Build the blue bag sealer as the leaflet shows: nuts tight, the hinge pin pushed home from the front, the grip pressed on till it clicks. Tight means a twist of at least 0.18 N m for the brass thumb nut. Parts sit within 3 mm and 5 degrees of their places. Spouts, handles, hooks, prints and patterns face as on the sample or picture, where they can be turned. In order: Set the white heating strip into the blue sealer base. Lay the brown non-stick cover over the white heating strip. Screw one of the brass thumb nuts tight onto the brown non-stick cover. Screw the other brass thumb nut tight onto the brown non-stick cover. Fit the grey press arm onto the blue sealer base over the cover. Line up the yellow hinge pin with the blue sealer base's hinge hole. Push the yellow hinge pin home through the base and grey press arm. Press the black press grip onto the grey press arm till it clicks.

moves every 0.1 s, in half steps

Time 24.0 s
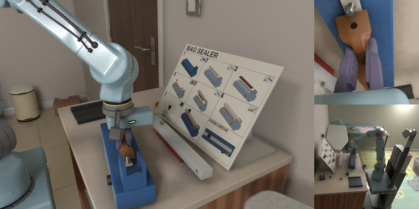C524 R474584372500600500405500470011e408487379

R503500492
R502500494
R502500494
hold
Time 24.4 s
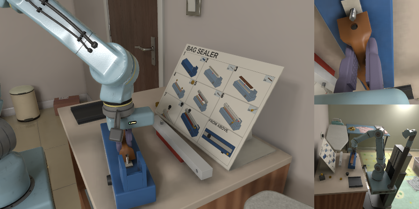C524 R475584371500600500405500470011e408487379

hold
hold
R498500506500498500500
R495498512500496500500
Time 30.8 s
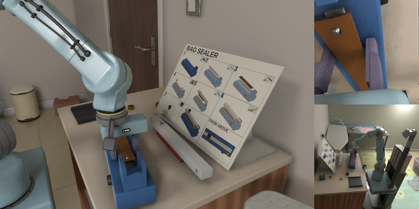C524 R471588369501600500405501468042e407486378

hold
hold
hold
hold
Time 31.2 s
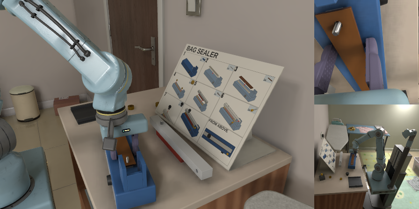C524 R471588369501600500405501468042e407486378

R500480500500500500490
R500460502
R499448512498498500500
R500448530500494500500
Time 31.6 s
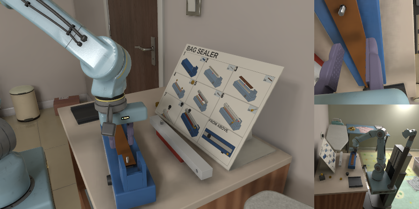C524 R471579371501600499406501467032e403485380

R500466560500492500500
R498492588500490502500
R498506608500486502500
R496508614500486500500
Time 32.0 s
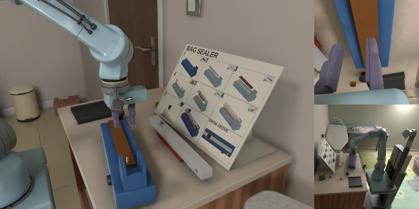C524 R471577391500600499409500459032e400485384

R496508616500484500500
R496508614500484500500
R496508616502484500500
R496508616502482500500
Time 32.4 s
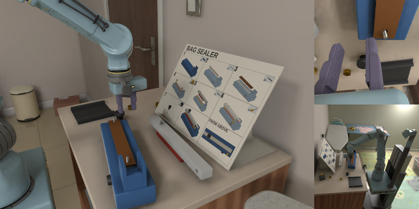C524 R470579417500600500415500448032e405486388

R498510614500482500500
R498510616500484500500
R496514616500484500500
R496520612500486500500
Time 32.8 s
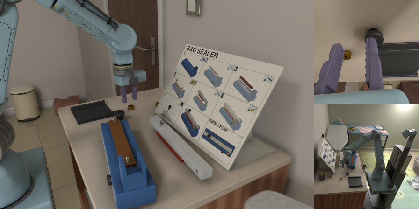C524 R469581442500600499422500437032e414489395

R496526608502488500500
R497532596502488500500
R497536566
R499534536500496500500
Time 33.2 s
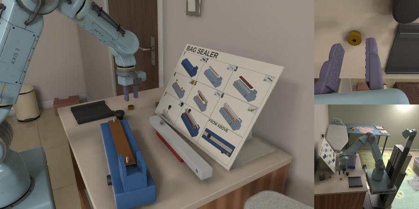C524 R468589460500600499427499432032e425495405

R501520512
hold
hold
hold
R498504504500510500500
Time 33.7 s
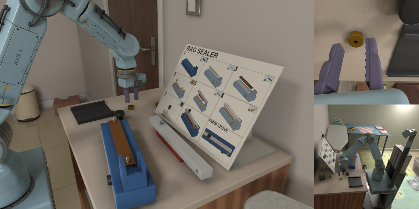C524 R469590461500600499427500432032e427496406

R495510510500524500500
R491516517500542500500
R490522521500556500500
R490524523500554500500
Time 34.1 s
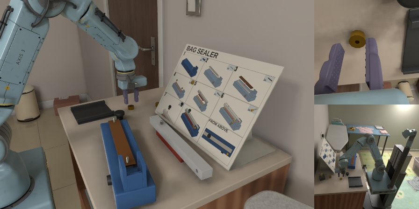C524 R467594464500600500410500456032e427497410

R493522520500544500500
R497524512500526500500
R502524504
R502516500500502500500
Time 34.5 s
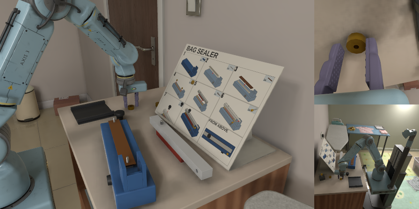C524 R466599467499600500403499476032e428499414

hold
hold
hold
R502500500500500500469
hold
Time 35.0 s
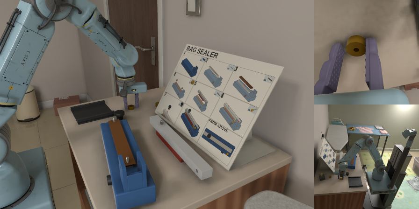C524 R466600467500600500403500477030e428499415

R500500500
hold
hold
hold
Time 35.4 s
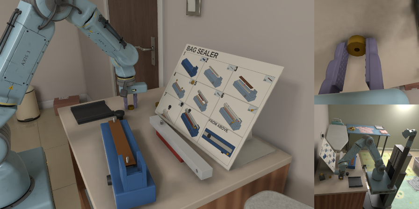C524 R467600467499600500403499477025e428499415

R500490500
R500472500
R501450490500498500500
R504430472500496500500
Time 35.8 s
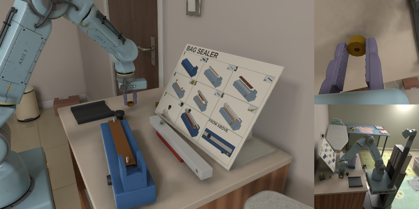C524 R467594466500600500403499476025e426497413

R506430446502494500500
R508452416500492500500
R511470395500490500500
R510480388500490502500
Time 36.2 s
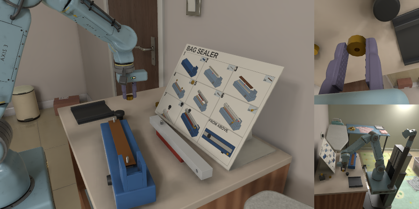C524 R468582450500600501405500470025e417491401

R510484386500490500500
R510484386500490500500
R510484386500490500500
R510484386500490500500
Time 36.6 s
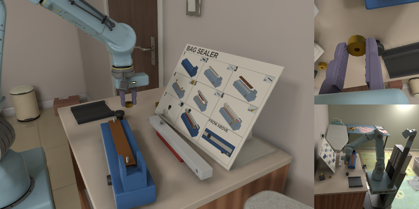C524 R470579425500600501407500463025e408487391

R510484388500488500500
R512486387500488500500
R512486387498490502500
R512486387498490500500
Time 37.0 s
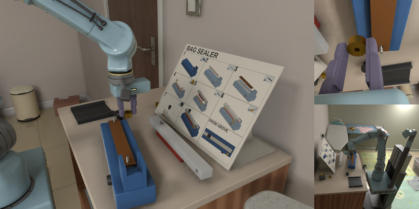C524 R473576400499600500410500456025e403485386

R510488386500490500500
R510490386500490500500
R512492389500490500500
R510496392500492500500
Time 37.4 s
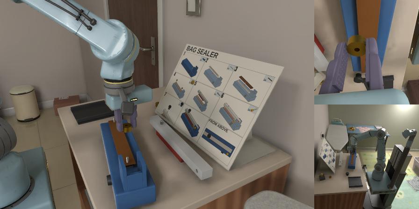C524 R475573375500600501414500449025e403485381

R508504412500494500500
R506512442
R504512470
R501506490500498500500
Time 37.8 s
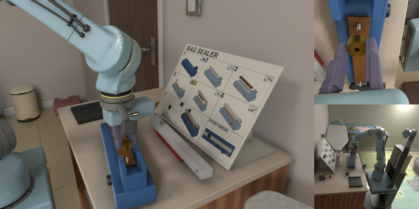C524 R476575361500600501415500447025e406486378

hold
hold
hold
R500516500498500500500
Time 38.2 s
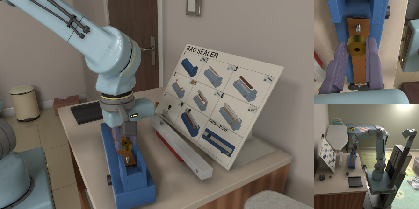C524 R476575361500600500416500446025e406486378

R500530502498502500500
R502532502
R500526500
R500522500
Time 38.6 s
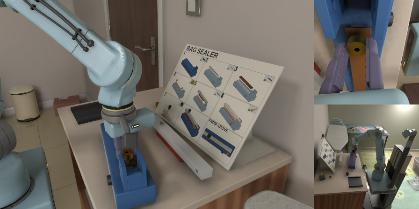C524 R476582361500600500415499447025e409487377

R500516500
R500510500
hold
hold
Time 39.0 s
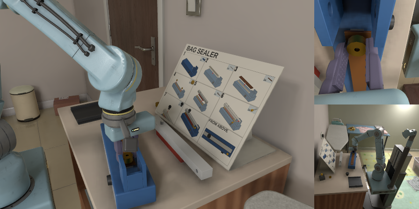C524 R476584361500600500415500447025e410487377

R500502504500528500500
R498502506500560500500
R497502508500582500500
R499502510498594500500
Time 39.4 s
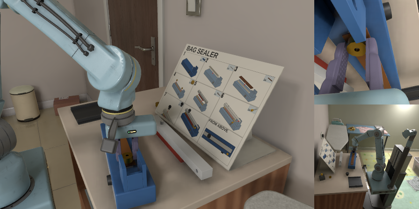C524 R476584362500600500400500491025e410487378

R501502510498600500500
R503502510498602500500
R505502508498602500500
R507502509498602500500
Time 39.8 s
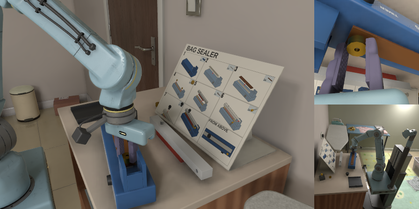C524 R476584365500600500421500562025e410487380

R510502507498602500500
R512502505498600500500
R512502503498602500500
R512502501498604500500
